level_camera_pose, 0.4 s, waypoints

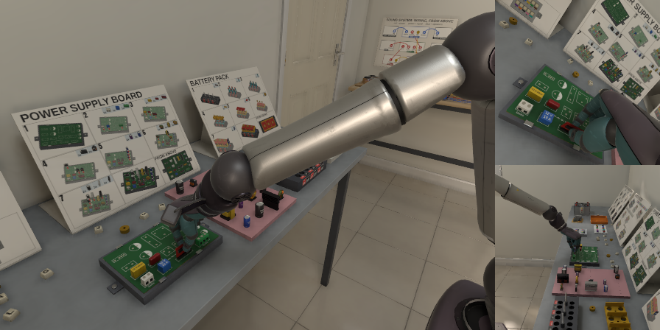R -122 421 470, -6 100 3, -75 -6 66, 0, tips 15 40 124, 16 55 125, 7 45 63, -10 42 56, -22 42 51. Base. Camera 1251, 1 45 89, 100 -2 0
R469605367494600503425494566000t500500500i500500500m500500500r500500500l500500500 B500500500

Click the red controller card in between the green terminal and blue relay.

R469606368494600501425495566001t501511496i502489496m500500501l501499501
